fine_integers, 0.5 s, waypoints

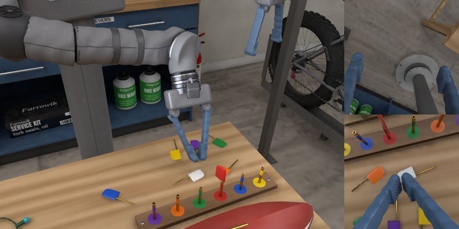R 636 31 46, 49 -14 -86, -30 -95 -1, 2. L 508 377 194, 1 0 -100, 15 -99 0, 124. Camera 1018 -319 532, -66 48 -58, 59 81 0
63591,3064,4584,29297,-4569,8034,200,50803,37683,19364,31311,2378,126,12400

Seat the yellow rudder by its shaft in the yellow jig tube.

53677,4118,2874,30595,-7035,150,600,50655,37918,19416,31328,2429,75,12400
